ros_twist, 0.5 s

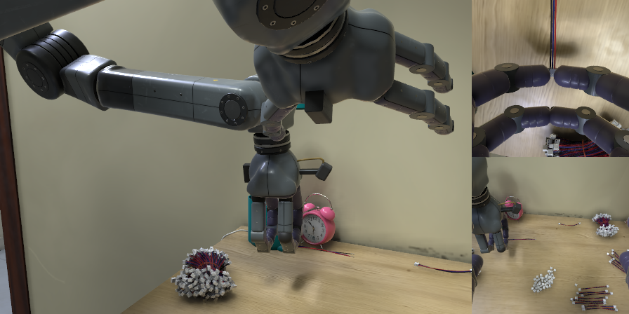R 612 -362 327, 65 64 -41, 73 -68 10, 151, tips 22 -87 176, 22 87 176, -22 87 176, -22 -87 176. L 647 -105 58, 11 2 -99, -57 -82 -9, 3, tips 22 12 156, 22 -10 156, -22 -7 155, -22 8 155. Camera 337 -785 373, 31 93 -20, 95 -32 -1

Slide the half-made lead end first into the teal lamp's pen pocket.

right_twist: {linear: {x: 0.000, y: 0.000, z: 0.000}, angular: {x: 0.00, y: 0.00, z: 0.00}}
right_gripper: {position: 0.151}
right_thumb: {thumb_x: 0.000, thumb_y: 0.000, thumb_z: 0.000}
right_index: {index_x: 0.000, index_y: 0.000, index_z: 0.000}
right_middle: {middle_x: 0.000, middle_y: 0.000, middle_z: 0.000}
right_ring: {ring_x: 0.000, ring_y: 0.000, ring_z: 0.000}
left_twist: {linear: {x: 0.042, y: 0.051, z: 0.088}, angular: {x: 0.26, y: -0.59, z: -0.76}}
left_gripper: {position: 0.000}
left_thumb: {thumb_x: 0.000, thumb_y: 0.000, thumb_z: 0.000}
left_index: {index_x: 0.000, index_y: 0.000, index_z: 0.000}
left_middle: {middle_x: 0.000, middle_y: 0.000, middle_z: 0.000}
left_ring: {ring_x: 0.000, ring_y: 0.000, ring_z: 0.000}
